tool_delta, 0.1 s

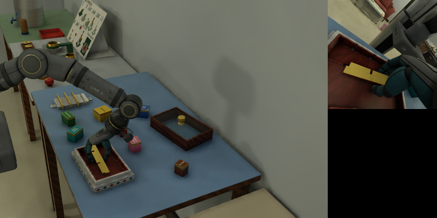R -189 743 953, -1 100 2, -99 -1 -10, 29, tips 12 19 104, 20 60 105, 6 61 105. Base. Camera 771, 2 50 87, 100 -3 0

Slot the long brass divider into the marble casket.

R501498500500500503501t500500500i500500500m500500500 B500500500
